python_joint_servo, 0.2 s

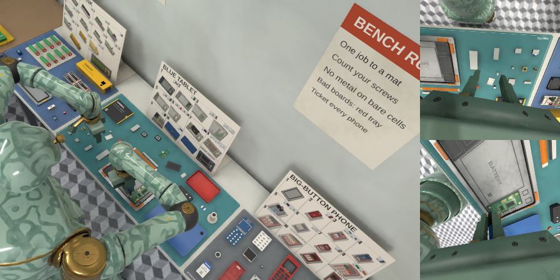R joints 81 17 -90 113 120 -126 -113, 357 -52 70, -5 -17 -98, 96 -29 0, 11. L joints 85 52 -89 123 110 -104 93, 406 210 85, 0 0 -100, 18 98 0, 43. Torso joints 294. Base. Camera 57 -499 1282, 48 27 -84, 68 -72 15
right.servo_j([1.412, 0.303, -1.573, 1.978, 2.097, -2.201, -1.964])
right.gripper.move(0.011)
left.servo_j([1.477, 0.915, -1.546, 2.139, 1.922, -1.822, 1.620])
left.gripper.move(0.043)
torso.move(0.294)
base.move(0.000, 0.000, 0.000)

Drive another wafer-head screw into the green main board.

right.servo_j([1.419, 0.315, -1.586, 1.958, 2.091, -2.147, -1.840])
right.gripper.move(0.000)
left.servo_j([1.478, 0.914, -1.546, 2.137, 1.924, -1.822, 1.619])
